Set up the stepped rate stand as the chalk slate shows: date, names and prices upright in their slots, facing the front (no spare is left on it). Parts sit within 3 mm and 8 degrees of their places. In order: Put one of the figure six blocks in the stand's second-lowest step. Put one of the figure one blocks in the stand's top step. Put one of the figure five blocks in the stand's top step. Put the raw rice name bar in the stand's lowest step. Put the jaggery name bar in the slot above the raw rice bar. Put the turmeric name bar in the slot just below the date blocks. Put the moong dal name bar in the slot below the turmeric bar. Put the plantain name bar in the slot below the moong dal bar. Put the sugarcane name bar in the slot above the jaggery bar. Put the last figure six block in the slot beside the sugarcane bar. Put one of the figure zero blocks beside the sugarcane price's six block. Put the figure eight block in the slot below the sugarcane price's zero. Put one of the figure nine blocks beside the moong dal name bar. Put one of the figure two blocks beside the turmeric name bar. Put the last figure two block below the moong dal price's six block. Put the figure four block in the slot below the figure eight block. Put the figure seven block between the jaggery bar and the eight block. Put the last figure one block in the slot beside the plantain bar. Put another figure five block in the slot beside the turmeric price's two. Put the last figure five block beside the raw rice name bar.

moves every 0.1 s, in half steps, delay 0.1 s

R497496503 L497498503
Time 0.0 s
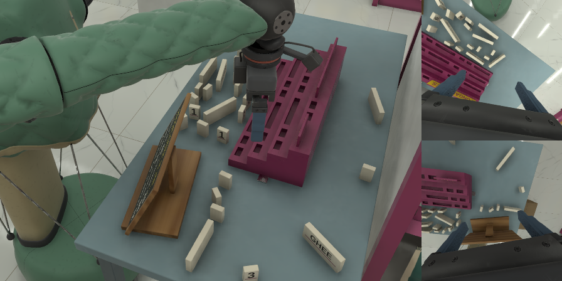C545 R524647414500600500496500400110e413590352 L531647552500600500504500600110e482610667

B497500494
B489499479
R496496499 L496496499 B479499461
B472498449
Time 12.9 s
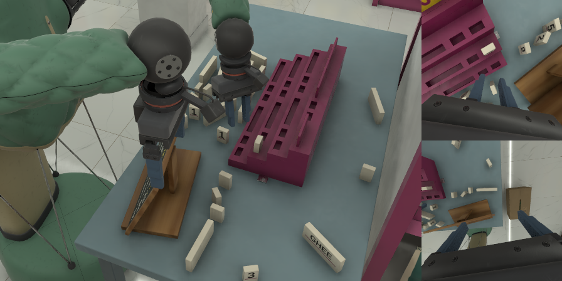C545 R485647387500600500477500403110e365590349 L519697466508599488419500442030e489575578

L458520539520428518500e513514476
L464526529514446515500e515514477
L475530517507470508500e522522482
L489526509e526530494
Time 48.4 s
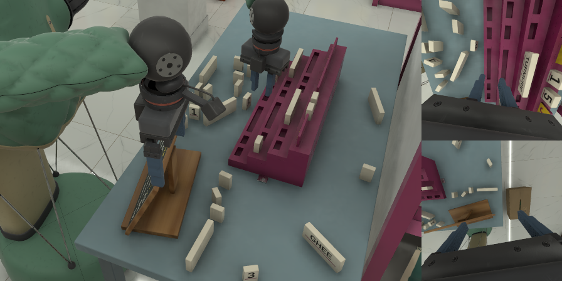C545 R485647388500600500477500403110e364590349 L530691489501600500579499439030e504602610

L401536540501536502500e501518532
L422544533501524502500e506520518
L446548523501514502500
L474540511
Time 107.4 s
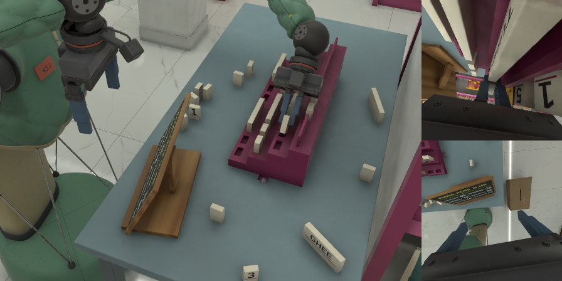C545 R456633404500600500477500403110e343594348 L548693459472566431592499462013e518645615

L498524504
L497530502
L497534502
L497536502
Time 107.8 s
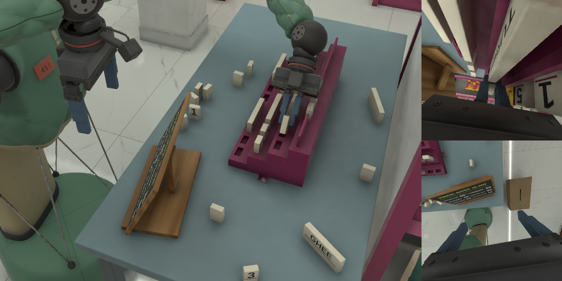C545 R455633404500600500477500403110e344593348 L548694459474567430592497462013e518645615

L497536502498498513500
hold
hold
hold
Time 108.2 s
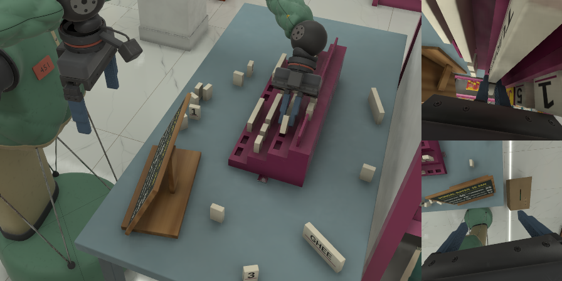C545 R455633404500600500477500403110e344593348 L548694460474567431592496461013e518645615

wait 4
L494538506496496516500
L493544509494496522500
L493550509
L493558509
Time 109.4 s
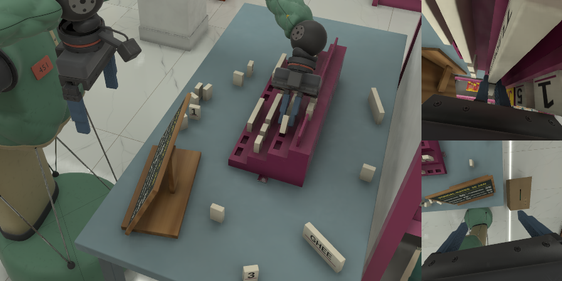C545 R456633404500600500477500403110e345593348 L549694460475568431592495461013e518645615

hold
hold
L492496498490500506500
L488490488479500515500
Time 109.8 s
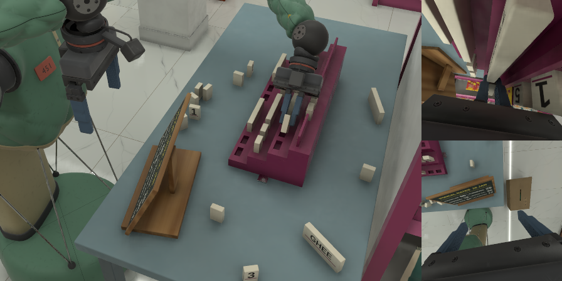C545 R455633404500600500477500403110e344594348 L549694460473567431592497462013e518646616

L486494485473500521500
L485504483473502521500
R498500501 L488512488481502518500
hold
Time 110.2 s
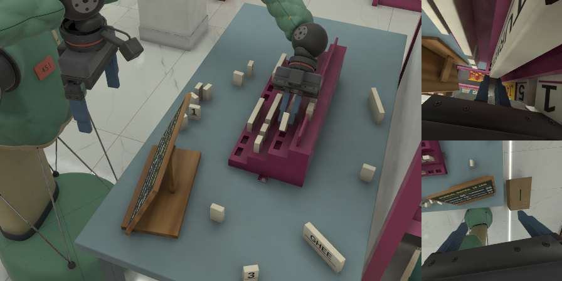C545 R455633404500600500477500403110e344594348 L547691457469554422592496462013e519655618

hold
hold
hold
L493506500
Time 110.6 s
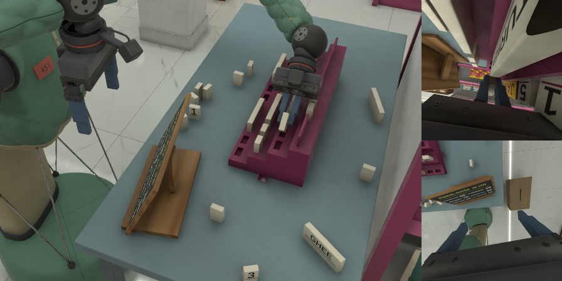C545 R455633404500600500477500403110e344594348 L547690457469553421592497461013e519655618

L494496501495500515500
L497488502505500509500
L498484504522500498500
L497484502541502487500
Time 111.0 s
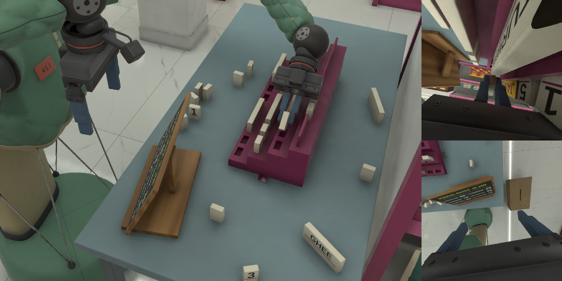C545 R456633404500600500477500403110e343594348 L547690457467554423592502461013e519651616

L494490501554502477500
L496500505562502475500
L501506509564502474500
L503512512560502476500
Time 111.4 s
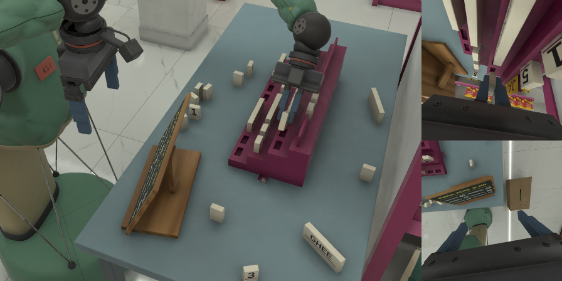C545 R455633404500600500477500403110e343594347 L547689457476583450592503461013e516625600

L503516512552502478500
L502518511539500484500
L501518509528500488500
L500514507515500494500
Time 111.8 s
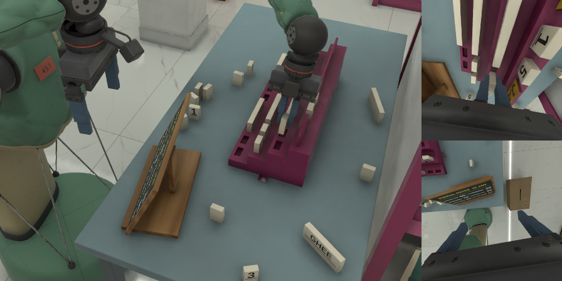C545 R456633404500600500477500403110e344594348 L547693459488597481592504462013e513612586

L497510502
hold
hold
hold
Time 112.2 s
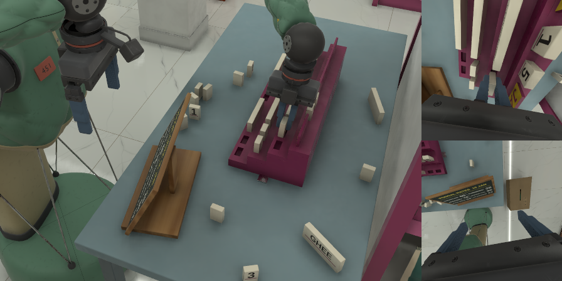C545 R456633404500600500477500403110e343594348 L547695459490598485592504462013e513611584

hold
L499492503502500499500
L500484504502500496500
L501484506503500493500
L501490506503500493500
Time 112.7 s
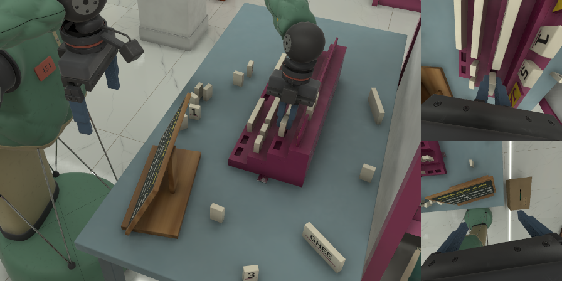C545 R456633404500600500477500403110e343594348 L548693459491599486592503462013e512609584

hold
L500496504
hold
L499498503
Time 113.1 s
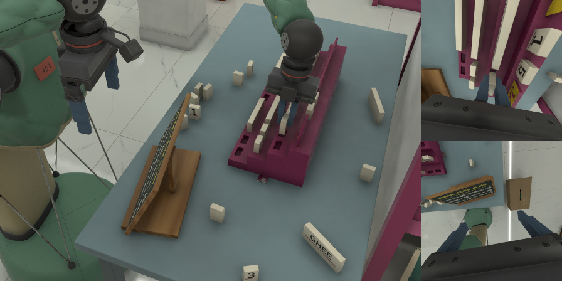C545 R455633404500600500477500403110e343594348 L548693460493599488592501462013e512608584

hold
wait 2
L497496499
hold
hold
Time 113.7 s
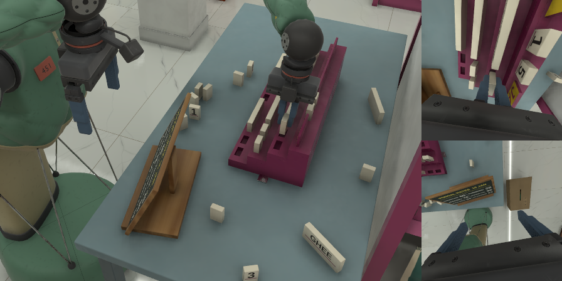C545 R455633404500600500477500403110e343594348 L548693459493599488592501462013e512608583

hold
L498498504
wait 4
L499502503500498500500
L500506504
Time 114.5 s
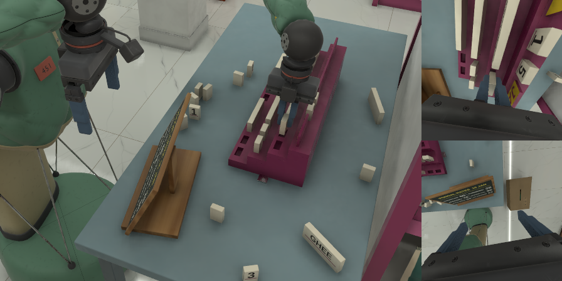C545 R455633404500600500477500403110e343594348 L548693459493599488593501462013e512608583

L499512505499498498500
L498516504
L499518503
L499514503
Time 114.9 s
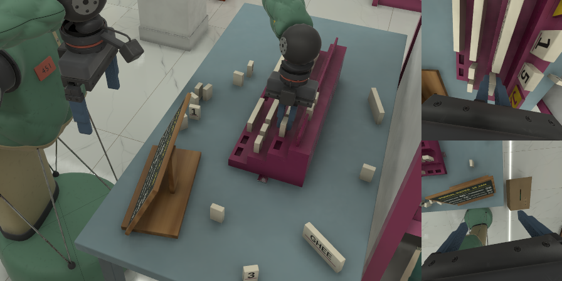C545 R455633404500600500477500403110e343594348 L548697460494599487593501463013e512610584

L499508503
hold
hold
L499500503500500500514
hold
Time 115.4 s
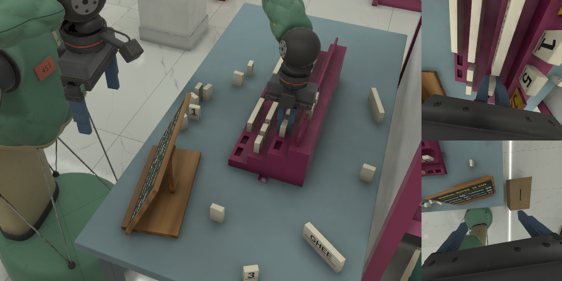C545 R455633404500600500477500403110e343594348 L548698460494599487593501463013e512610583

hold
hold
hold
L497496502
L497482502
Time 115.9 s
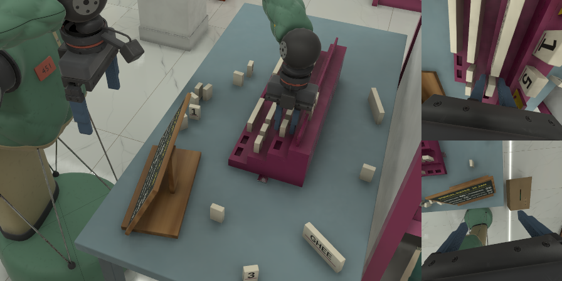C545 R456633404500600500477500403110e343594348 L548698460494599487593501463027e512610583

L498456501
L484432507500502500500e488474500
L456418519498504501500e479460519
L422434533497514502503e482472543
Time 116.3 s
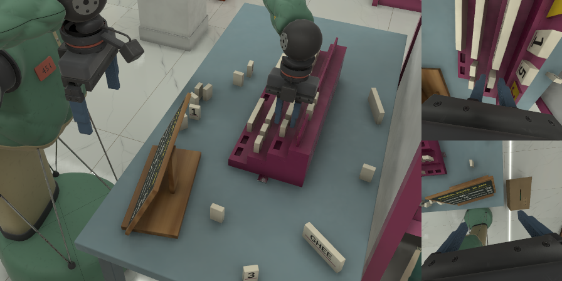C545 R456633404500600500477500403110e343594348 L546689460494599487593501462027e509604586

L391466544490526503500e491496563
L379500546490536506500
L371514549488540507500
L370518547487542510500
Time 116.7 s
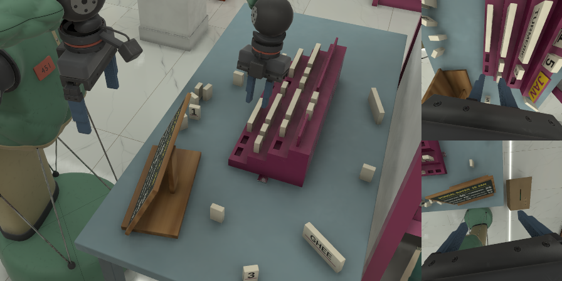C545 R455633404500600500477500403110e344593348 L524683469489598483583500445030e507603602

L373516548488544512500
L373520548490542511500
L374528547491540512500e509542539
L387546544493534511500
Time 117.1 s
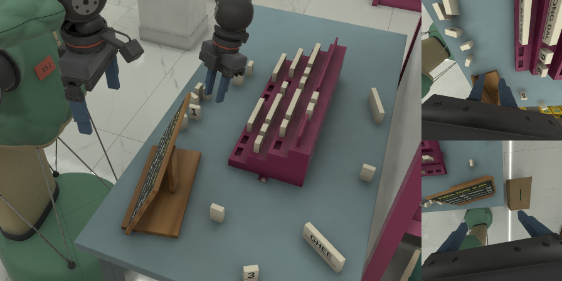C545 R455633404500600500477500403110e343594347 L498688478477595480564500423030e507610614

L416566534495522508500
L450572521498510504500
L478558511
L493536504
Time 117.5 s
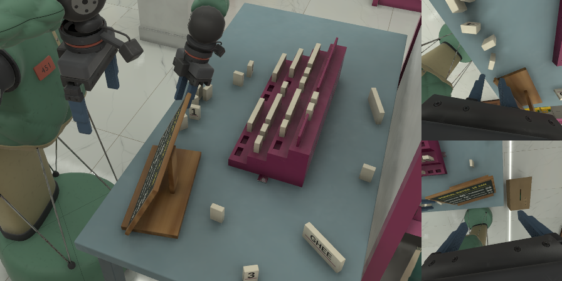C545 R456633404500600500477500403110e344594348 L483700484470594481553500415030e510617616

hold
L498500501
hold
hold
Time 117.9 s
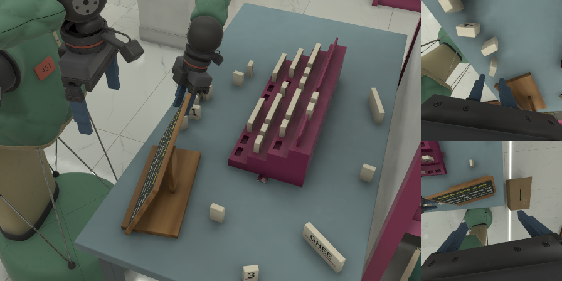C545 R455633404500600500477500403110e344594348 L483704484470594481553500415030e510618615

L499498503
hold
L500498504
hold
L499498503
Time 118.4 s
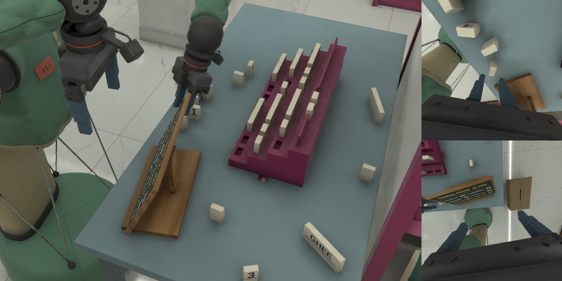C545 R455633404500600500477500403110e344594348 L483704484470594481553500415030e510618616

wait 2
L497510502500502500500
L495524503
L497540502
L499546503
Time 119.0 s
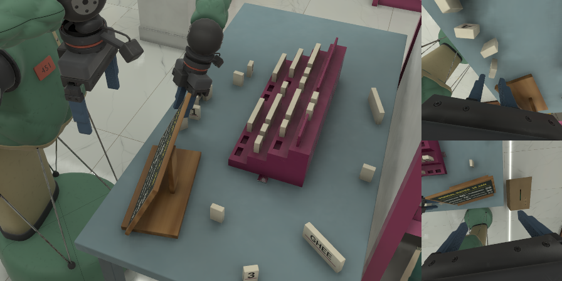C545 R455633404500600500477500403110e344594348 L483707484470594482552500415030e512621614

L499540503
L499528503500500500470
L497512502
hold
